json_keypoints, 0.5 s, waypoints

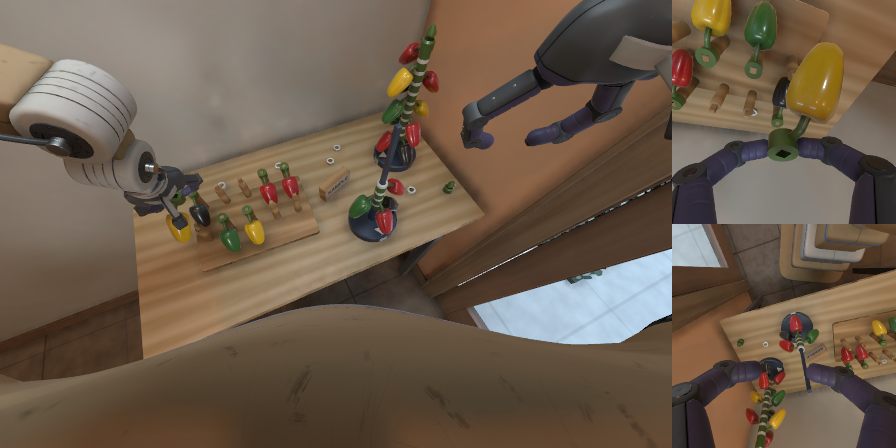R 265 -199 1238, 16 1 -99, -4 100 0, 39, tips 0 -28 130, 0 28 130. L 383 322 993, 36 27 -89, -60 80 0, 21, tips 0 18 129, 0 -19 130. Base. Camera 79 -3 1436, 45 -3 -89, -6 -100 0
{"right": {"points": [246.3, -199.6, 1356.5, 266.5, -228.5, 1238.0, 264.2, -169.4, 1238.0], "thumb": [0.0, -28.1, 130.0], "index": [0.0, 27.6, 130.4]}, "left": {"points": [339.6, 289.3, 1099.7, 371.1, 338.1, 992.7, 395.4, 305.5, 992.8], "thumb": [0.0, 18.1, 129.4], "index": [0.0, -19.3, 129.8]}, "base": [0.0, 0.0, 0.000]}

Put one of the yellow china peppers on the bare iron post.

{"right": {"points": [246.5, -199.8, 1356.4, 266.8, -228.9, 1237.9, 264.5, -169.3, 1237.9], "index": [0.0, 27.7, 130.3]}, "left": {"points": [335.3, 252.3, 1162.2, 382.7, 269.6, 1052.5, 385.2, 243.8, 1052.6], "thumb": [0.0, 6.1, 122.4], "index": [0.0, -0.2, 119.8]}}
